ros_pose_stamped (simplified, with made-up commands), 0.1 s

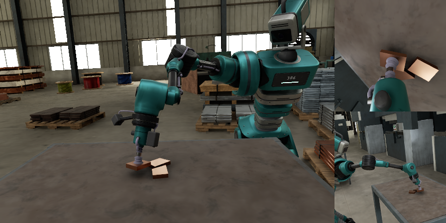R 536 -587 873, 28 -23 -93, -90 28 -34, 0. Camera 1122 -508 1127, -98 1 -20, 2 100 -5
pose: {position: {x: 0.5359, y: -0.5866, z: 0.8729}, orientation: {x: -0.573, y: 0.799, z: -0.177, w: 0.049}}
gripper: {position: 0.0000}

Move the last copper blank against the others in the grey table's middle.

pose: {position: {x: 0.5364, y: -0.5853, z: 0.8599}, orientation: {x: -0.573, y: 0.798, z: -0.178, w: 0.050}}
